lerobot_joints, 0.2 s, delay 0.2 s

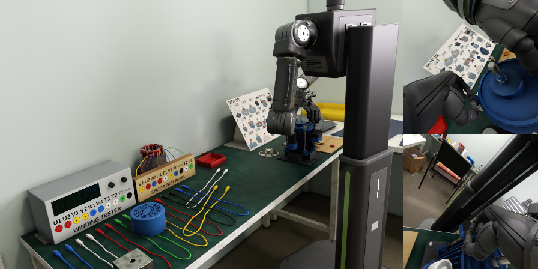R joints 68 38 -117 114 103 -60 -98, 216 -104 169, -10 4 -99, -95 28 11, 4, tips 14 26 90, 15 49 92, 5 36 62, -8 33 55, -18 33 50. L joints -10 23 -56 127 -26 -71 45, 292 13 168, 10 -3 -99, -96 28 -10, 5, tips 15 -25 90, 15 -50 92, 5 -36 62, -8 -34 56, -18 -33 50. Torso joints 869. Base. Camera -779 1151 627, 81 -50 -29, -55 -83 -8
{"right_j1.pos": 68.0, "right_j2.pos": 37.7, "right_j3.pos": -117.1, "right_j4.pos": 114.4, "right_j5.pos": 103.0, "right_j6.pos": -59.9, "right_j7.pos": -98.5, "right_grip.pos": 5, "right_thumb_x.pos": 14.5, "right_thumb_y.pos": 26.5, "right_thumb_z.pos": 90.3, "right_index_x.pos": 15.1, "right_index_y.pos": 49.1, "right_index_z.pos": 91.9, "right_middle_x.pos": 5.1, "right_middle_y.pos": 36.3, "right_middle_z.pos": 62.1, "right_ring_x.pos": -8.3, "right_ring_y.pos": 33.4, "right_ring_z.pos": 55.2, "right_little_x.pos": -17.9, "right_little_y.pos": 32.7, "right_little_z.pos": 50.0, "left_j1.pos": -10.1, "left_j2.pos": 22.5, "left_j3.pos": -55.6, "left_j4.pos": 127.0, "left_j5.pos": -25.6, "left_j6.pos": -71.1, "left_j7.pos": 44.8, "left_grip.pos": 6, "left_thumb_x.pos": 14.5, "left_thumb_y.pos": -25.3, "left_thumb_z.pos": 90.4, "left_index_x.pos": 15.2, "left_index_y.pos": -49.8, "left_index_z.pos": 92.2, "left_middle_x.pos": 5.2, "left_middle_y.pos": -36.3, "left_middle_z.pos": 62.4, "left_ring_x.pos": -8.0, "left_ring_y.pos": -33.8, "left_ring_z.pos": 55.6, "left_little_x.pos": -18.2, "left_little_y.pos": -32.5, "left_little_z.pos": 49.8, "t1.pos": 869.5, "forward.pos": 0.0, "left.pos": 0.0, "turn_left.pos": 0.0}

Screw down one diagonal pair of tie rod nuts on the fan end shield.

{"right_j1.pos": 64.3, "right_j2.pos": 49.5, "right_j3.pos": -115.7, "right_j4.pos": 120.2, "right_j5.pos": 97.8, "right_j6.pos": -42.8, "right_j7.pos": -80.4, "right_grip.pos": 0, "right_thumb_x.pos": 15.6, "right_thumb_y.pos": 38.3, "right_thumb_z.pos": 84.9, "right_index_x.pos": 17.1, "right_index_y.pos": 37.1, "right_index_z.pos": 84.7, "right_middle_x.pos": 5.2, "right_middle_y.pos": 36.4, "right_middle_z.pos": 57.9, "right_ring_x.pos": -8.3, "right_ring_y.pos": 33.3, "right_ring_z.pos": 51.7, "right_little_x.pos": -17.0, "right_little_y.pos": 33.8, "right_little_z.pos": 46.8, "left_j1.pos": 3.1, "left_j2.pos": 35.4, "left_j3.pos": -60.7, "left_j4.pos": 127.6, "left_j5.pos": 1.7, "left_j6.pos": -57.2, "left_j7.pos": 25.9, "left_grip.pos": 0, "left_thumb_x.pos": 15.5, "left_thumb_y.pos": -36.9, "left_thumb_z.pos": 85.1, "left_index_x.pos": 17.3, "left_index_y.pos": -38.7, "left_index_z.pos": 85.8, "left_middle_x.pos": 5.2, "left_middle_y.pos": -36.4, "left_middle_z.pos": 57.7, "left_ring_x.pos": -8.0, "left_ring_y.pos": -33.8, "left_ring_z.pos": 52.6, "left_little_x.pos": -16.6, "left_little_y.pos": -32.5, "left_little_z.pos": 46.6, "t1.pos": 869.5, "forward.pos": -0.1, "left.pos": 0.1, "turn_left.pos": 0.0}
